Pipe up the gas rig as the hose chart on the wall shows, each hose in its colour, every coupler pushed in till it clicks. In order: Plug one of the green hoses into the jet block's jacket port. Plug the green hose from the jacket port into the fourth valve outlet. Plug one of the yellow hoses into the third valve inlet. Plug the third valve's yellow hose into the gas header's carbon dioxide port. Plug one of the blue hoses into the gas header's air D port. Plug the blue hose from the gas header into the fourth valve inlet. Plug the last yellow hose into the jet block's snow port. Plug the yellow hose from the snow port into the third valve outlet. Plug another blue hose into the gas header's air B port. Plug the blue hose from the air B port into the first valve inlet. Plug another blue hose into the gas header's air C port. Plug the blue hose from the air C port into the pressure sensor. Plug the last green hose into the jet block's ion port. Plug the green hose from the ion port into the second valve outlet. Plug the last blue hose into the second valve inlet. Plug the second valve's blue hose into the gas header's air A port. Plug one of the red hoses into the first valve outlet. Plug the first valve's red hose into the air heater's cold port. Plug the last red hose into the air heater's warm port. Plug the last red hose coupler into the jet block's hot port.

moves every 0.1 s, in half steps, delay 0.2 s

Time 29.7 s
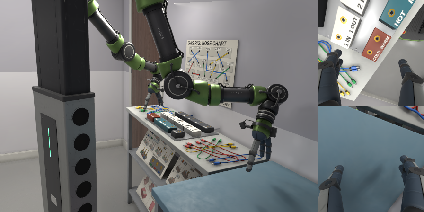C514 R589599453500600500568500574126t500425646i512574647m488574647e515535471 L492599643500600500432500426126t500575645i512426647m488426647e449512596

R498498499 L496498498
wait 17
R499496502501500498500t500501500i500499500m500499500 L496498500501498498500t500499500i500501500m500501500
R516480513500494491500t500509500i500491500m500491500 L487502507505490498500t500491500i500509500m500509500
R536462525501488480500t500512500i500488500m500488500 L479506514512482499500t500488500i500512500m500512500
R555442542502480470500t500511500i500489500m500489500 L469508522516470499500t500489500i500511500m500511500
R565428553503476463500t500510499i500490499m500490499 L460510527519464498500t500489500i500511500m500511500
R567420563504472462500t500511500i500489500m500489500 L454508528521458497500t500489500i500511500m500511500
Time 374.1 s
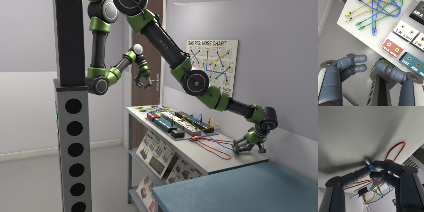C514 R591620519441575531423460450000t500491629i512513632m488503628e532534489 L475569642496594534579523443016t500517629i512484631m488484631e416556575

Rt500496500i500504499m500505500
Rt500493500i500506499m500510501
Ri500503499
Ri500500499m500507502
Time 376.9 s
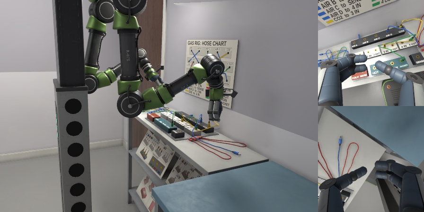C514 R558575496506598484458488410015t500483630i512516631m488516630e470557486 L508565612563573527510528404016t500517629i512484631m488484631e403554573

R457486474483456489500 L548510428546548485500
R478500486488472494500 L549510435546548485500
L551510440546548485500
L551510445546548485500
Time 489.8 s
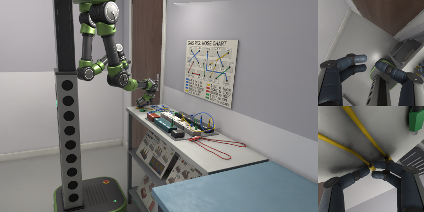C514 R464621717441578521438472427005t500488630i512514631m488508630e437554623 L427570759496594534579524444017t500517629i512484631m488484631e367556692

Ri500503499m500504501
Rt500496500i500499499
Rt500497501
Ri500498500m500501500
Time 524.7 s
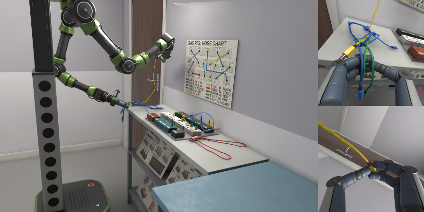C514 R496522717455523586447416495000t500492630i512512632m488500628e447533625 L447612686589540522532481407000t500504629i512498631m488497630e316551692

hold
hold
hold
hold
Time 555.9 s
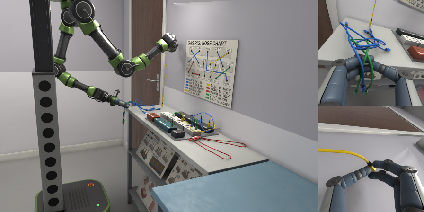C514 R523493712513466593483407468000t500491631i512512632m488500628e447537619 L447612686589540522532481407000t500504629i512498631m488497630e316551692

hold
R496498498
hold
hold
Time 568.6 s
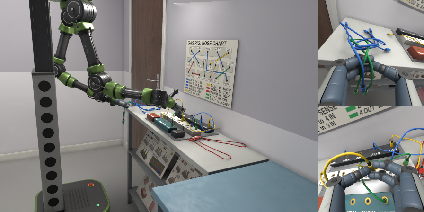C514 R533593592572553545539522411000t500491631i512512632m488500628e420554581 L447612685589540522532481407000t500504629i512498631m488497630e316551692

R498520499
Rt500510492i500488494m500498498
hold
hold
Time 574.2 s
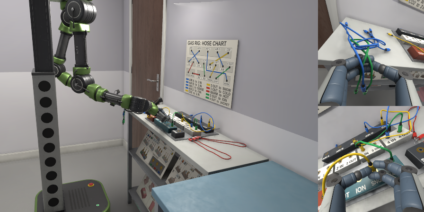C514 R514605595580555525514524404000t500493629i512512633m488500628e393557591 L447612686589540522532481407000t500504629i512498631m488497630e316551692

R503512504
R499510502
hold
R492504498
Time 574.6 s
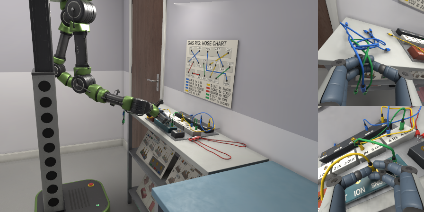C514 R516608595580555525514524404000t500493629i512512633m488500628e395557591 L447612686589540522532481407000t500504629i512498631m488497630e316551692

R490506497
R490506497t500510493m500497498
R492504498t500512491i500485492m500496497
Rt500513490i500484491m500494496
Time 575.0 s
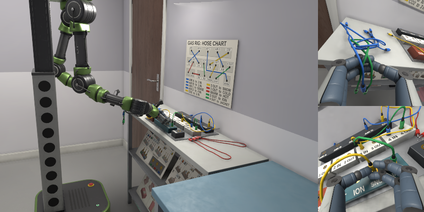C514 R515608595580555525514523404000t500493629i512512633m488500628e395557591 L447612686589540522532481407000t500504629i512498631m488497630e316551692

Rt500515489i500482490m500493496
Rt500516488i500481489m500492495
Rt500517486i500479487m500491494
hold
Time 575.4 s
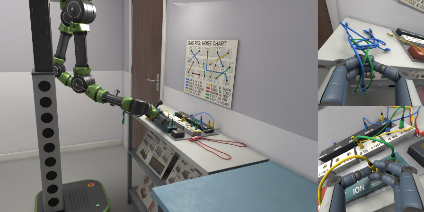C514 R514609595580555525514523404000t500493629i512513633m488499628e394557591 L447612686589540522532481407000t500504629i512498631m488497630e316551692

hold
hold
hold
R496500500496500512500
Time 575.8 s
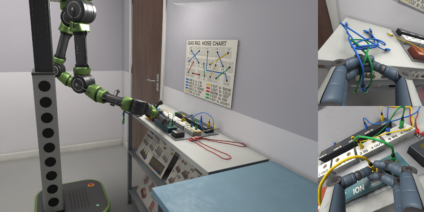C514 R514609595580555525514523404000t500493628i512513633m488498627e394557591 L447612686589540522532481407000t500504629i512498631m488497630e316551692

R496500500493500523500
R494498499490500533500
R494498499489500535500
R492498498493500528500
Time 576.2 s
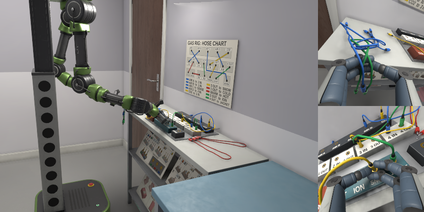C514 R514609595574563523512522403000t500493628i512513633m488498627e395557591 L447612686589540522532481407000t500504629i512498631m488497630e316551692

hold
hold
hold
hold
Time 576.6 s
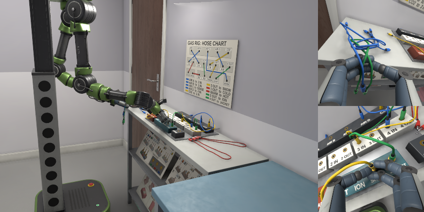C514 R514608595567571521510520402000t500493628i512513633m488498627e397557590 L447612686589540522532481407000t500504629i512498631m488497630e316551692

hold
hold
R496504500
R496506500
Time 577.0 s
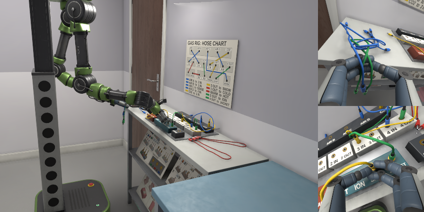C514 R514608595566572521509520402000t500494628i512513633m488498627e397557590 L447612686589540522532481407000t500504629i512498631m488497630e316551692

R494508499
R492510498
R494510499
R496510500
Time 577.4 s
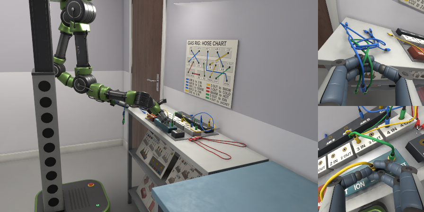C514 R513609595567571521510520402000t500494628i512513633m488498627e397557590 L447612686589540522532481407000t500504629i512498631m488497630e316551692

hold
hold
R497504501i500479487m500493495
R498500499t500511492i500484490m500499498
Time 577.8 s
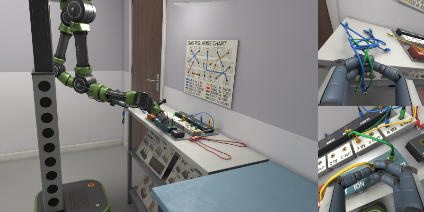C514 R513609595567571521510520402000t500494628i512513633m488498627e397557590 L447612686589540522532481407000t500504629i512498631m488497630e316551692

Rt500500498i500494495m500509502
R498498499t500491501i500501497m500516503
R502492501t500490502i500502498m500515504
R507484504t500490502i500503498
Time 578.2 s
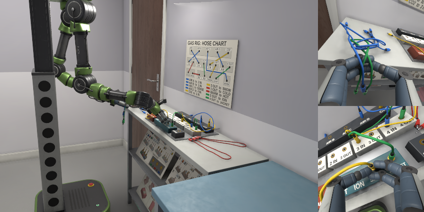C514 R513609595566572521509520402000t500491628i512512631m488504628e397557590 L447612686589540522532481407000t500504629i512498631m488497630e316551692

R507484504t500496501i500502500m500505501
R505488503
Rt500501500
hold
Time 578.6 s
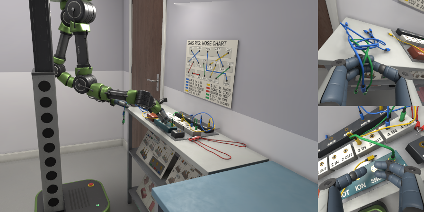C514 R514607595566572521509520402015t500483629i512515630m488515631e397557590 L447612686589540522532481407000t500504629i512498631m488497630e316551692

R498498499
hold
hold
R498496499t500499500i500501500m500501500
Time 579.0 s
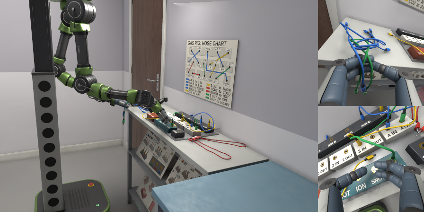C514 R515607595566572521509520402014t500484629i512515630m488515631e398557590 L447612686589540522532481407000t500504629i512498631m488497630e316551692

R499494497
R499492497
R498488499
R494482499
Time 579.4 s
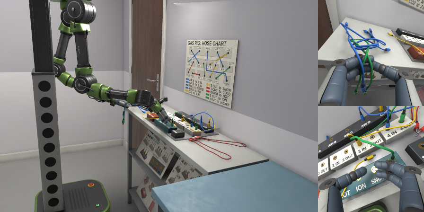C514 R515606595566572521509520402016t500483629i512516630m488516631e398557590 L447612686589540522532481407000t500504629i512498631m488497630e316551692

R486470497
R471452496496498498500
R458436499491494495500
R452432514477486488500
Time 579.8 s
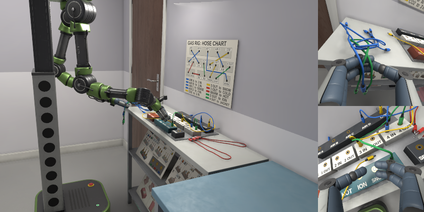C514 R514603594566572521509520402016t500483629i512516630m488516631e397557590 L447612686589540522532481407000t500504629i512498631m488497630e316551692

R456436529465476480500
R470454545455468475500
R486474554452464471500
R500490558450464470500
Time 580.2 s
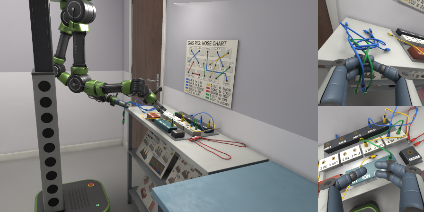C514 R507593597570570517519506402016t500483629i512516630m488516631e389557592 L447612686589540522532481407000t500504629i512498631m488497630e316551692

R504498558453462469500
R506500559453460469500
R506502559456458468500
R507502557457458469500
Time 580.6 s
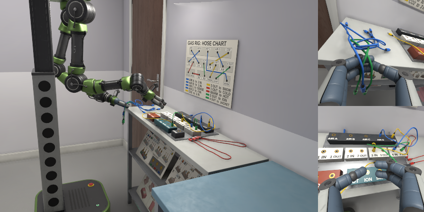C514 R507591606578562514537474411016t500483629i512516630m488516631e385557592 L447612686589540522532481407000t500504629i512498631m488497630e316551692

R505502556457458469500
R506502555456458471500
R506502555456456471500
R509502554458456472500
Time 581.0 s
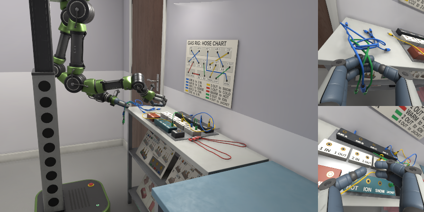C514 R508591616584551519549446431016t500483629i512516630m488516631e384557591 L447612686589540522532481407000t500504629i512498631m488497630e316551692

R509502554458454472500
R509502554458454472500
R507500553458452472500
R507502553459452475500
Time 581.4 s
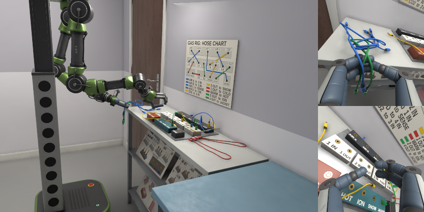C514 R510591625585543529552425460016t500483629i512516630m488516631e386557589 L447612686589540522532481407000t500504629i512498631m488497630e316551692

R507502553459452475500
R509500552459452475500
R509500552459452475500
R509502552460452477500
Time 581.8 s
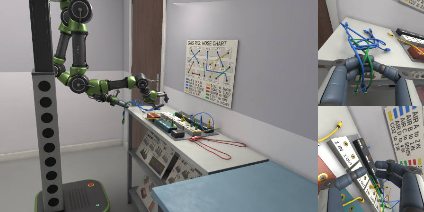C514 R511592634582539542546411493016t500483629i512516630m488516631e389557589 L447612686589540522532481407000t500504629i512498631m488497630e316551692

R509502552460452477500
R509504554457452478500
R509506554457452478500
R509506554457452478500
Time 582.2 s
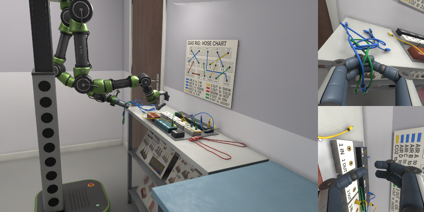C514 R513592644572540556529409529016t500483629i512516630m488516631e396557591 L447612686589540522532481407000t500504629i512498631m488497630e316551692

R509508554457452478500
R509510552456452480500
R509512552456452480500
R509514554458452481500
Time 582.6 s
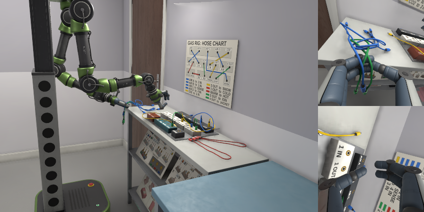C514 R514594652562546563509415553016t500483629i512516630m488516631e401557593 L447612686589540522532481407000t500504629i512498631m488497630e316551692

R509518554456452480500
R509520554455452482500
R509526554455452482500
R509530554455452482500
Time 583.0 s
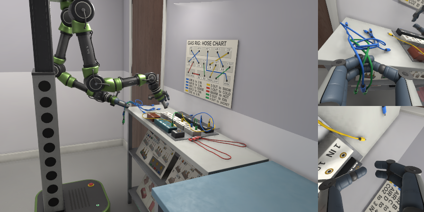C514 R516597661550556566483431571016t500483629i512516630m488516631e407556597 L447612686589540522532481407000t500504629i512498631m488497630e316551692

R509538554455452482500
R509548554455452482500
R508558551457454483500
R504564540467462485500
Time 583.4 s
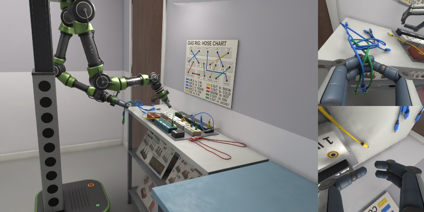C514 R518603670538568563456453577016t500483629i512516630m488516631e414555602 L447612686589540522532481407000t500504629i512498631m488497630e316551692

R502562528476474490500
R500544513
R500524504495494497500
R500506500
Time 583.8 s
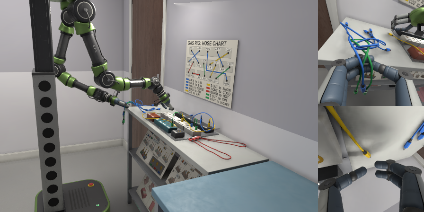C514 R518613676531577556438472573016t500483629i512516630m488516631e420552608 L447612686589540522532481407000t500504629i512498631m488497630e316551692

hold
hold
R498498499
hold
hold
